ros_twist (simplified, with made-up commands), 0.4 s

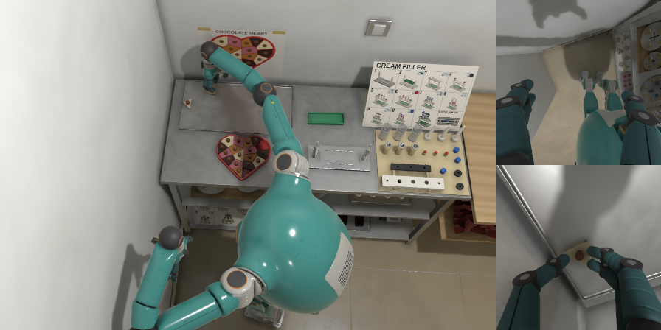R 569 -586 859, -1 0 -100, 5 100 0, 25, tips 0 -22 145, 12 21 146, -12 21 147. L 309 208 1023, 0 0 -100, 0 -100 0, 126, tips 0 75 145, 12 -74 147, -12 -74 147. Base. Camera -75 529 2661, 17 -40 -90, -92 -40 0

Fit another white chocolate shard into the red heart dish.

right_twist: {linear: {x: 0.003, y: -0.004, z: -0.004}, angular: {x: -0.01, y: 0.00, z: 0.02}}
right_gripper: {position: 0.025}
right_thumb: {thumb_x: 0.000, thumb_y: 0.000, thumb_z: 0.000}
right_index: {index_x: 0.000, index_y: 0.000, index_z: 0.000}
right_middle: {middle_x: 0.000, middle_y: 0.000, middle_z: 0.000}
left_twist: {linear: {x: 0.000, y: 0.000, z: 0.000}, angular: {x: 0.00, y: 0.00, z: 0.00}}
left_gripper: {position: 0.126}
left_thumb: {thumb_x: 0.000, thumb_y: 0.000, thumb_z: 0.000}
left_index: {index_x: 0.000, index_y: 0.000, index_z: 0.000}
left_middle: {middle_x: 0.000, middle_y: 0.000, middle_z: 0.000}
cmd_vel: {linear: {x: 0.000, y: 0.000}, angular: {z: 0.000}}
